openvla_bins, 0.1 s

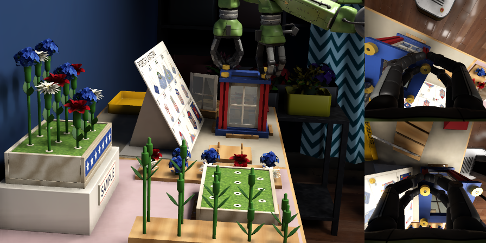R 144 -190 1993, -2 94 33, 100 3 -3, 0, tips 19 -10 144, 18 6 142, -18 17 146, -18 -18 146. L 270 -147 1855, 4 96 28, 28 26 -92, 0, tips 18 10 143, 18 -6 142, -18 -17 146, -18 18 146. Base. Camera 537, 3 -96 -26

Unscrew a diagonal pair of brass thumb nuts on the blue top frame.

125 129 127 130 86 117 0 128 128 128 128 128 128 128 128 128 128 128 128 127 127 130 130 86 117 0 128 128 128 128 128 128 128 128 128 128 128 128 128 128 128
